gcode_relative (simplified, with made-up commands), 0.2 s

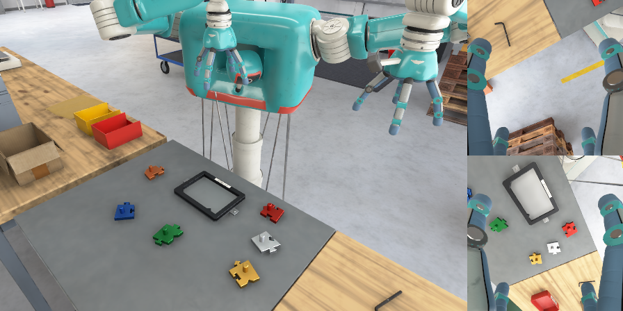R 285 34 400, 0 0 -100, 0 100 0, 126, tips 0 -73 123, 72 0 123, 0 72 123, -72 0 123. L 348 459 414, 0 0 -100, 0 -100 0, 126, tips 0 73 123, 73 0 123, 0 -73 123, -73 0 123. Base. Camera 973 404 680, -74 -36 -57, -43 90 0

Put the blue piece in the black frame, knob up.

T1 G91 G1 X2.5 Y-0.2 Z-0.4 A0.0 B0.1 C0.0 S126.1
T2 G91 G1 X2.3 Y0.0 Z-0.7
M100 (base) -0.5 0.2 0.2
